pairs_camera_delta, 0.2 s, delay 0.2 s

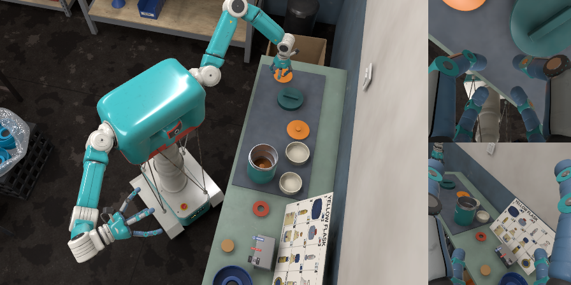R -206 214 1205, 84 -44 33, 47 88 -2, 126, tips 0 -73 123, 72 0 123, 0 72 123, -72 0 123. L 333 -354 1962, 1 48 88, 98 18 -11, 40, tips 0 27 123, 26 0 123, 0 -27 123, -27 0 123. Base. Camera 2495, -2 -47 -88

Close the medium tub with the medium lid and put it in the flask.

R: position x=+0 y=+0 z=+0 | L: position x=+35 y=-38 z=+87 rotation rx=-0.1 ry=+0.4 rz=-0.2 grip=-1 thumb thumb_x=+0 thumb_y=+0 thumb_z=+0 index index_x=+0 index_y=+0 index_z=+0 middle middle_x=+0 middle_y=+0 middle_z=+0 ring ring_x=+0 ring_y=+0 ring_z=+0 | base forward=+0 left=+0 turn_left=+0.0
